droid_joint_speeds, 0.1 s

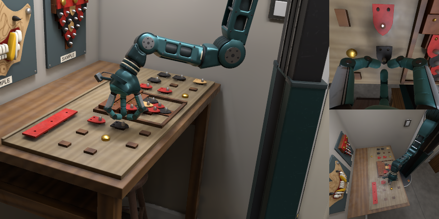R joints -11 0 101 20 -67 149, 429 102 52, 0 0 -100, -77 -64 0, 18, tips 0 -17 136, 15 8 136, -15 9 136. Torso joints 811. Base. Camera 329 1295 601, -2 -92 -39, -100 -1 7

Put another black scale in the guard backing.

[0.00, 0.00, -0.21, 0.03, 0.20, -0.08, 0.88, 0.000, 0.000, 0.000, 0.000, 0.000, 0.000, 0.000, 0.000, 0.000, 0.000, 0.000, 0.000, 0.00]
